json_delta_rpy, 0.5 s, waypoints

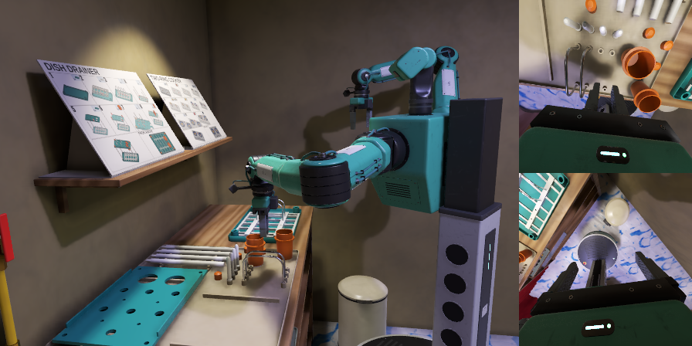R 398 -178 425, 0 0 -100, 0 -100 0, 110. L 297 502 144, 0 0 -100, 61 -79 0, 22. Base. Camera -530 1232 546, 74 -64 -19, -66 -75 -4

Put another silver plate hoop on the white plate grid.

{"right": {"position": {"x": 0.6, "y": -1.3, "z": -0.7}}, "left": {"position": {"x": -37.9, "y": 38.7, "z": -20.0}, "rotation": {"roll": 0.6, "pitch": 0.0, "yaw": 0.0}}}
